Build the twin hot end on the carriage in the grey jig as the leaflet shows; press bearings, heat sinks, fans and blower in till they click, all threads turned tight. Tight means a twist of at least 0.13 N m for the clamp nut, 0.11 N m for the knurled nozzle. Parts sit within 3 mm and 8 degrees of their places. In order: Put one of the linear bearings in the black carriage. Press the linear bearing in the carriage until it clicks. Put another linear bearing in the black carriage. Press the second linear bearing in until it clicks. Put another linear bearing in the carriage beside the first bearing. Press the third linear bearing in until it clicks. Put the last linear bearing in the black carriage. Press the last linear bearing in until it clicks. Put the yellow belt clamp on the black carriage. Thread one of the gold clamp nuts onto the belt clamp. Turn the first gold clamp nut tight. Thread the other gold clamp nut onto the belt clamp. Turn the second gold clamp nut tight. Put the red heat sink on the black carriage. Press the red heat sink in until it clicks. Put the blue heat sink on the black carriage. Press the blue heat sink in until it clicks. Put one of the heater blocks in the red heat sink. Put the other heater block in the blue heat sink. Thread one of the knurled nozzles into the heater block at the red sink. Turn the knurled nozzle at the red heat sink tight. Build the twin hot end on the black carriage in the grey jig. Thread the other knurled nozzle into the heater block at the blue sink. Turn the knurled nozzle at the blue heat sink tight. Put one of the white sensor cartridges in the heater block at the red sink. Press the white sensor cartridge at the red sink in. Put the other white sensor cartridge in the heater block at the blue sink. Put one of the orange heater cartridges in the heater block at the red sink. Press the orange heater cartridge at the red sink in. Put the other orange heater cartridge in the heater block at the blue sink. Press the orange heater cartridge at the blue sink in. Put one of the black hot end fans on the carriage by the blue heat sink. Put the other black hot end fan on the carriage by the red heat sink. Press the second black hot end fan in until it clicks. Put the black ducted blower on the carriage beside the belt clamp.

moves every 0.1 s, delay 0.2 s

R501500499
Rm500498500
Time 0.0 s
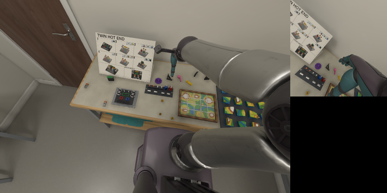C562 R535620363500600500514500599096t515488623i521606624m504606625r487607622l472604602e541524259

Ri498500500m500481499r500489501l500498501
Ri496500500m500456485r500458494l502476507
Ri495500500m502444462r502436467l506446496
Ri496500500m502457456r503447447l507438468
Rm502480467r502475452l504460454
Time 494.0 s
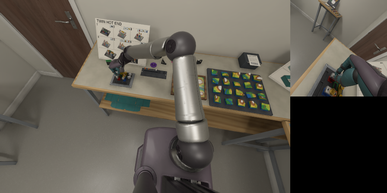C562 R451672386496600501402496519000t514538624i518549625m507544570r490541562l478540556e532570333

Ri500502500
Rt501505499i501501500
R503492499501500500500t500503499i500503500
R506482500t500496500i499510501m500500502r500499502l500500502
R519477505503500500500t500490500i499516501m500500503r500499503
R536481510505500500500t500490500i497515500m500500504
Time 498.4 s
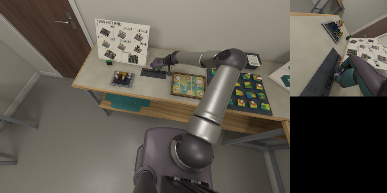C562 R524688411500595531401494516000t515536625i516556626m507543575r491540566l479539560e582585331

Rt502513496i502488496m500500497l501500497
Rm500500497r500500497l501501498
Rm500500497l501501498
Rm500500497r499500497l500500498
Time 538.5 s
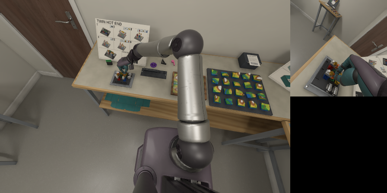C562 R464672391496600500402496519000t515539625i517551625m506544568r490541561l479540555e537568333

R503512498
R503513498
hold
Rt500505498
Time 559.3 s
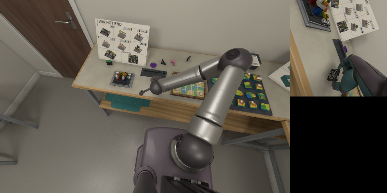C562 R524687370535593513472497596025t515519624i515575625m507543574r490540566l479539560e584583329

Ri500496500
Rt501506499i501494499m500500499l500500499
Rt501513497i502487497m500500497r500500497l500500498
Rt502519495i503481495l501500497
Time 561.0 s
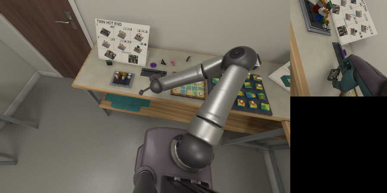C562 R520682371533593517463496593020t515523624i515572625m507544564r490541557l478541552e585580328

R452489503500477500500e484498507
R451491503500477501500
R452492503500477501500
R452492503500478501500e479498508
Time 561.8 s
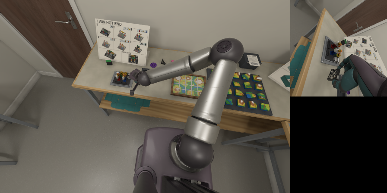C562 R486674374520593532420497560021t515523624i515572625m507545562r490542556l478542551e572575332

R454499506501478501500
R457507507501478501500e466503509
R467515509500481501500e471508509
R481521508500486500500e481514510
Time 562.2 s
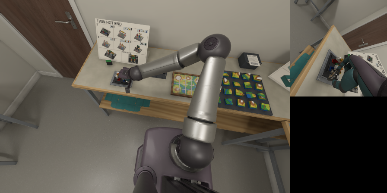C562 R468673376510593536406497535021t515523624i515572625m507545562r490542556l478542551e561572334

R494519506500491500500e491514508
R500512503e498510505
Re500505502
R501500499
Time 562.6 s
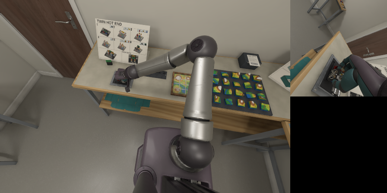C562 R461680379504593537402497518021t515523624i515572625m507545562r490542556l478542551e553576337

hold
hold
hold
R501501496505500502500
R502501494510500504500
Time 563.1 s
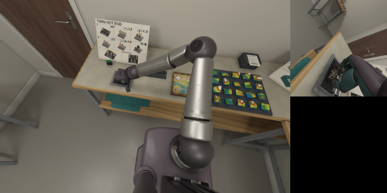C562 R461681380504593537402497518021t515523624i515572625m507545562r490542556l478542551e553577337

R502501494514500506500
R502499496515500507500
R500500496511500505500
R500501498
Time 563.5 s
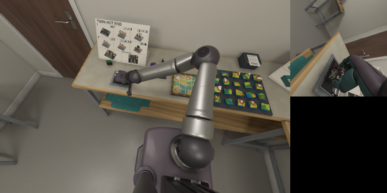C562 R461681379499588548402490517021t515523624i515572625m507545562r490542556l478542551e563589340

R500501498
R501501498
R501500497
R501500497497500501500
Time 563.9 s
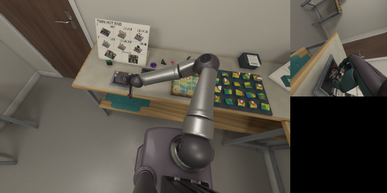C562 R461682378497584554402486516021t515523624i515572625m507545562r490542556l478542551e568599341

R502500500492499501500
R503499504487499502500
R502498505489499502500
hold
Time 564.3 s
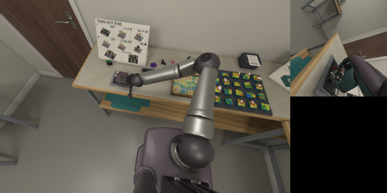C562 R461682378496587549402486516021t515523624i515572625m507545562r490542556l478542551e568598340

hold
hold
hold
R502499499499500500500
R504499500497500501500e500496499
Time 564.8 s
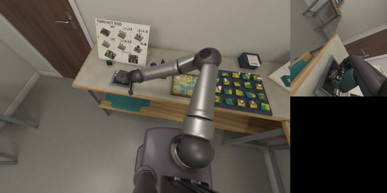C562 R461682379494590542402486517021t515522624i515572625m507545562r490542556l478542551e565591340

R503500501496500499500e493489499
R501501501497500496500e482479498
R498502500498500493500
R497502500498500492500
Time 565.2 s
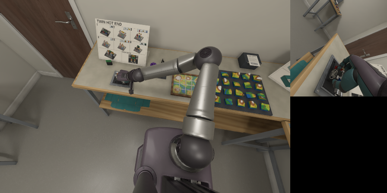C562 R462682379494592539402487517021t515523624i515572625m507545562r490542556l478542551e565590339

R498500500499500494500
R499499500500500496500
hold
hold
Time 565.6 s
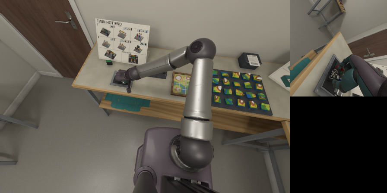C562 R461683380502593537402495517021t515523624i515572625m507545562r490542556l478542551e554579338

hold
Rt503530490i505470490m500500501
Rt504539485i506461484
R502499499t504539484i505461483
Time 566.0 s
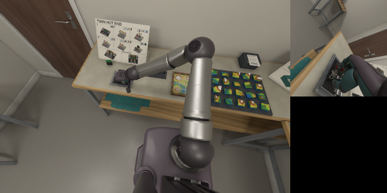C562 R461683380503593537402496517021t515523624i515572625m507545562r490542556l478542551e552578338

R502500498t504539484i503460482r499501500
R502502498
R502505498m500500499
R502508498
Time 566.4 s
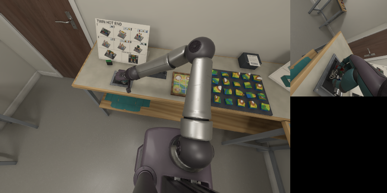C562 R461683380503593537402496517020t515524624i516572625m507545563r490543556l478542551e552578338

R502510498
hold
hold
hold
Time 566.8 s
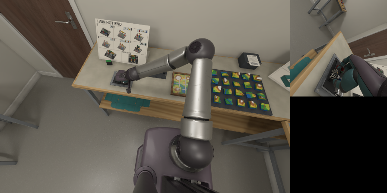C562 R461684380503592538402496517019t513525624i516572625m507545562r489543556l478542551e553580339

R501502499t502521494i502478494
R500497500t501500500i500499500
R500496500t500498500i500502500
Rt500496500i501504500
Rt500492500i500507500m500499503r500499502l500499501
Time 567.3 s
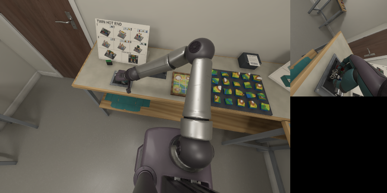C562 R461684380503593538402496517021t513524624i515573625m507545562r489543556l478542551e552579338

Ri500506500m500499506r500500504l501497503
R501494498t501495500i499501500m500500507r500499505l501497504
R501489498t501499500m500500506r500499503l500499504
R501485499t501501500m500500506r501497504l500500503
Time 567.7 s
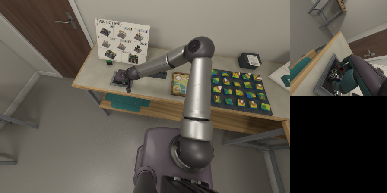C562 R461683380503593537402496517029t514518624i516578625m507544564r489542557l478542551e551578338

R500485499r501498503e496486494
Rr500498503l501500502e498491496
R501495499m500500501r500500502
R501498499r500500502l501500502
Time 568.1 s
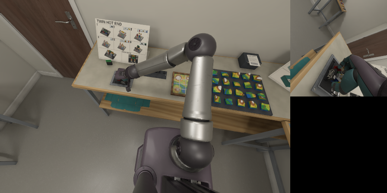C562 R461680380503593537402496517031t515515624i515578625m507544572r490540562l478540556e550573335

hold
Rm500500501r500501501l500500502
R501497499t500506500i500494500
R503488500500501500500t500512500i500488500
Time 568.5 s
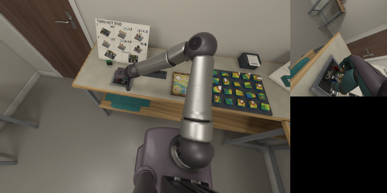C562 R461678380503593537402496517030t515516624i515578625m507544574r490540566l479539558e550572335

R507477501500503500500i500488500
R519469507501504500500t500502500i500497500
R533468513501506500500t501515497i502485496m500500498r500500498l501500499
R547477520502506500500t500502500i500498500m499500500r500499500l501500500
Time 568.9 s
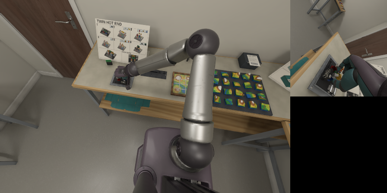C562 R462673380504593537402496519015t515526624i515567625m507544574r490540566l478539559e549567332

R555487524502507500500r500500501
R559495526502507499500t501504499i501496499m500499500r500500501
R559499526501507499500t502520493i503480492m500500497r500500498l500500498
R558499526501506499500t500504499i500496499m500500499r500500499l500499500
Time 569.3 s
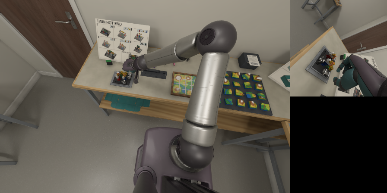C562 R479666388507592539404496527009t515530624i515563625m506544574r490540566l479539559e552557325

R559500526501507499500t499493502i498509503m500500501r500500501
R560499526502507499500i498513504m500500502l500500501
R560499526502507499500r500500501
R560500525502507499500t500497501e511501498
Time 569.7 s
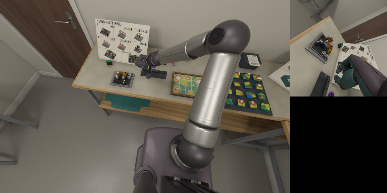C562 R500666398511591539406497534003t515534623i516560624m506544574r490540566l479539559e558555322

R559500526502506499500e507502499
R558500526502506499500e506503501
R559499526501507499500e507505503
R559499526501507499500e507507504
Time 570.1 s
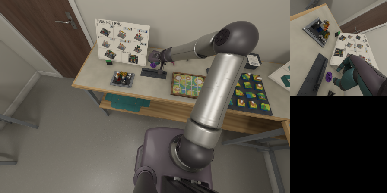C562 R521666408515590540409497542010t515529624i515564625m506544574r490540566l479539559e563555321

R559499526501507499500e507510506
R559499526502507499500e507512507
R558499526502507499500
R558500526502507498500
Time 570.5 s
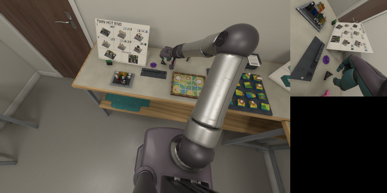C562 R542666417520590540413497549010t515529624i515565625m506544574r490540566l479539559e565557322

R558500526502506498500
R559500526501506498500
R559500526501507499500
R558502526502507499500
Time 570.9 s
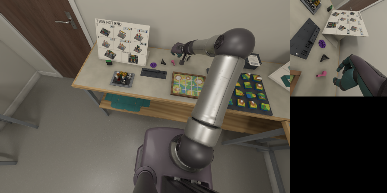C562 R563666427525588540417498556010t515529624i515565625m506544574r490540566l479539559e568562325

R556507525502507499500
R550518522502506498500
R540529518501506498500
R525534511501505499500e507537513
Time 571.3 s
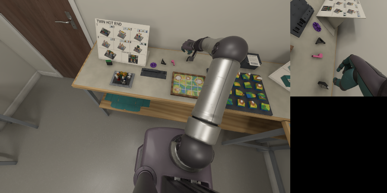C562 R584667437529588539422498563010t515529624i515565625m506544574r490540566l479539559e572572330

R511530505e504527508
R503519500501502499500
hold
hold
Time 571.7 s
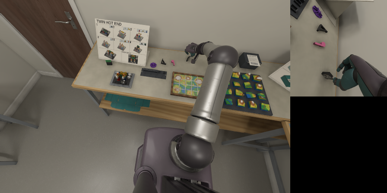C562 R593679441532587538426498567010t515529624i515565625m506544574r490540566l479539559e575584334

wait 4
R499499499
hold
hold
R499505499
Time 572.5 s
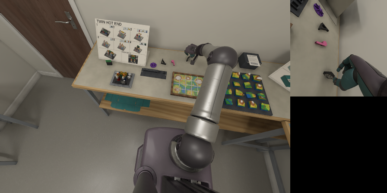C562 R593680441533587538426499568010t515529624i515565625m506544574r490540566l479539559e575586334

R499511499
R499517499500501501500
R499517499
R499514499
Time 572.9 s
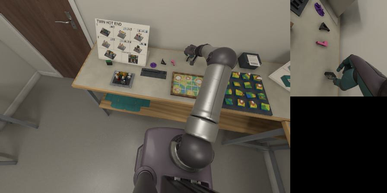C562 R592683441533587537426499568010t515529624i515565625m506544574r490540566l479539559e575587335

R499511499
R499507499
hold
R500500499
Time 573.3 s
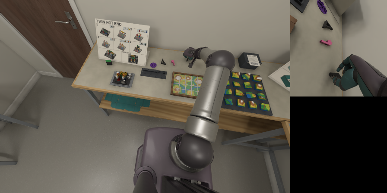C562 R592688441533587537427498568010t515529624i515565625m506544574r490540566l479539559e576591336

hold
hold
Rt500506500i500496500
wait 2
Rt500505500i500496500
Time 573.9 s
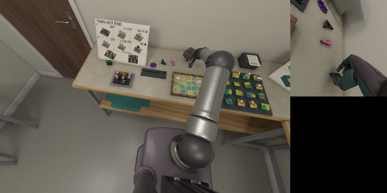C562 R592688441533587537427498568009t515530624i515564625m506544574r490540566l479539559e577592336

Rt500504500i500496500
Rt500504500i500496500
Rt500501500i500499500
Rt501506498i501495498m500500499r500500499
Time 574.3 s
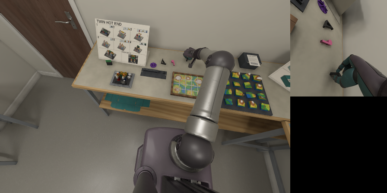C562 R592688441533587537427498568000t515536625i516559625m506544574r490540566l479539559e577592336

Rt501511496i502490496m500500497r500500497l500500497
Rt501513495i502488495
Rm500500497r500500497l501500497
Ri502488496m500500497r500500497l501501498
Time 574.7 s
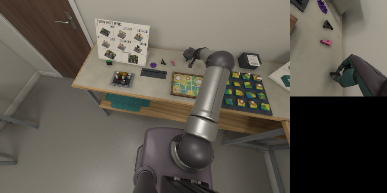C562 R592688441533587537427498568000t515538624i516558625m506544572r490540564l479539558e577592336

Rm500500497l501501498
Rm500500497r500500497l500500498
Rm500500497r500500497l500500498
hold
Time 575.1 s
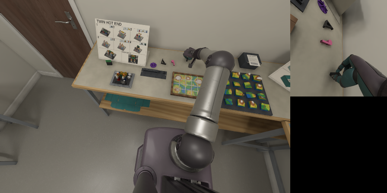C562 R592688441533587537427498568000t515538624i516558625m506544569r491540561l479540555e577592336

R499493498501501500500t502512496m500500497r500501497l500501498
R498481497501503500500
R492470492501508500500m500500497l500501498
R483465485501515500500m500501498r499501499
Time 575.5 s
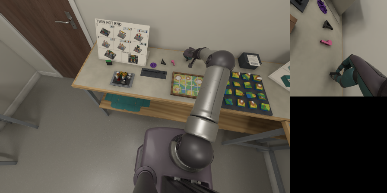C562 R592687441533587537427498569000t515538624i516558625m506544566r491540558l479540553e577591335

R474468477501520501500
R468473471501522501500
R467478467500523501500m500500499r500502499l500501500
R465481465500523501500e504471480
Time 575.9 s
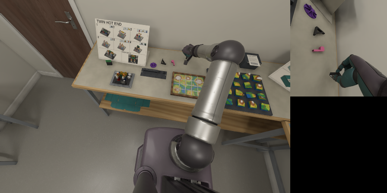C562 R586676435539586532441496581000t515538624i516558625m506545563r490541557l479541551e574577331

R465481465501523500500
R465482465501523500500
R464481466501523500500
R464482467501523500500
